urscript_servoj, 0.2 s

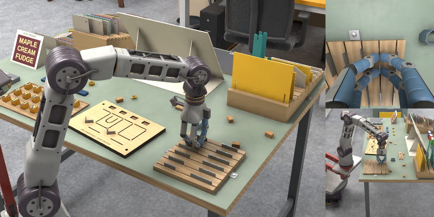R joints 13 14 93 0 74 -39, 805 -114 872, -1 0 -100, 90 44 -1, 0, tips 18 -7 147, 18 8 147, -18 7 147, -18 -8 147. Torso joints 111. Base. Camera 124 -1143 1758, 41 75 -53, 87 -50 -3
servoj([0.2247, 0.2394, 1.6220, -0.0025, 1.2853, -0.6765])
rq_move(255)
set_thumb([0.018, -0.007, 0.147])
set_index([0.018, 0.008, 0.147])
set_middle([-0.018, 0.007, 0.147])
set_ring([-0.018, -0.008, 0.147])
set_torso([0.111])
set_base([0.000, 0.000, 0.0000])

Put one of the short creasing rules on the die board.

servoj([0.2247, 0.2396, 1.6212, -0.0024, 1.2862, -0.6762])
set_thumb([0.018, 0.001, 0.142])
set_index([0.018, -0.005, 0.140])
set_middle([-0.018, -0.006, 0.140])
set_ring([-0.018, 0.005, 0.140])
